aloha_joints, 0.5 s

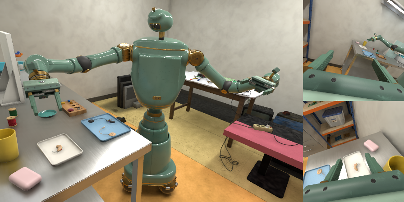R joints 80 43 -43 40 -106 78 -76, 712 -418 163, 63 49 -60, 61 -79 0, 65. L joints 8 50 39 89 -87 103 -82, 434 466 223, 58 -81 -7, -79 -59 18, 110. Torso joints 326. Camera 1275 -68 445, -93 3 -37, 0 100 7
[0.133, 0.875, 0.680, 1.560, -1.515, 1.792, -1.438, 1.00, 1.393, 0.745, -0.754, 0.696, -1.855, 1.366, -1.330, 0.59, 0.326]

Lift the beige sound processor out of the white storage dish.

[0.000, 0.937, 0.728, 1.607, -1.339, 1.685, -1.453, 1.00, 1.409, 0.847, -0.849, 0.865, -1.750, 1.305, -1.224, 0.59, 0.272]
